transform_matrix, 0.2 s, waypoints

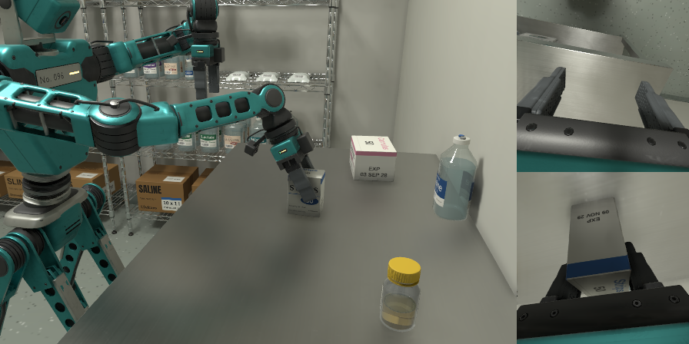R 679 -30 53, 48 -4 -88, 8 100 0, 54. L 371 226 205, 0 0 -100, 0 100 0, 94. Camera 746 -866 405, -20 91 -35, 98 21 0
right matrix: -0.876 0.082 0.475 0.679 0.072 0.997 -0.039 -0.030 -0.477 0.000 -0.879 0.053; gripper: 0.054
left matrix: -1.000 0.000 0.000 0.371 0.000 1.000 -0.001 0.226 0.000 -0.001 -1.000 0.205; gripper: 0.094

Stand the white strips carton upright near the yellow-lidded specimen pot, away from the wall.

right matrix: -0.876 0.083 0.475 0.680 0.073 0.997 -0.039 -0.037 -0.477 0.001 -0.879 0.075; gripper: 0.051
